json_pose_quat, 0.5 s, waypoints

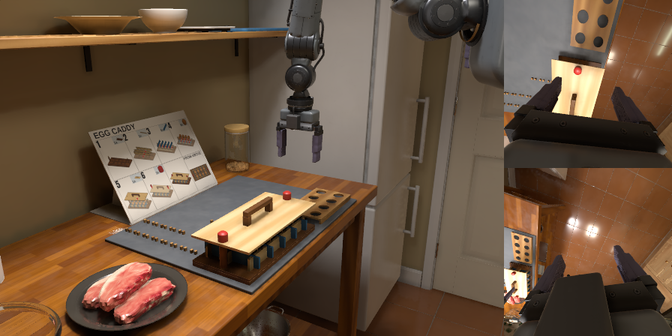R 390 -29 443, 0 0 -100, 0 -100 0, 94. L 128 543 226, 0 0 -100, -49 -87 0, 94. Base. Camera -1044 595 559, 95 6 -30, 6 -100 -1
{"right": {"position": [0.390, -0.029, 0.443], "rotation": [0.000, 1.000, 0.000, 0.000], "gripper": 0.094}, "left": {"position": [0.128, 0.543, 0.226], "rotation": [0.000, -0.967, 0.255, 0.001], "gripper": 0.094}, "base": [0.000, 0.000, 0.000]}

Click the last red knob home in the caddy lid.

{"done": true}
